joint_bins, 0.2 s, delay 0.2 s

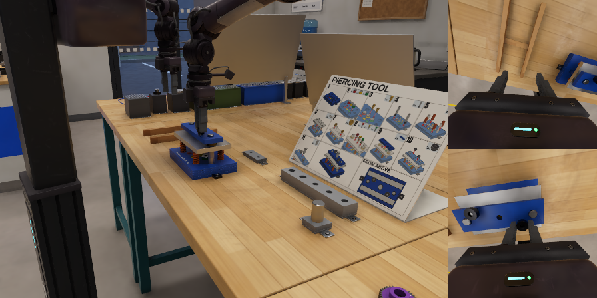R joints 84 24 -113 123 -72 -19 19, 291 -65 137, 1 0 -100, -21 -98 0, 25. L joints 108 64 -127 124 -68 -5 -34, 369 272 190, 1 0 -100, 1 -100 0, 60. Torso joints 908. Base. Camera -219 -888 403, 55 77 -33, 81 -58 -1

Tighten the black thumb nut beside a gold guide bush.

127 128 128 129 128 125 217 22 128 128 128 128 128 128 128 139 129 128 128 128
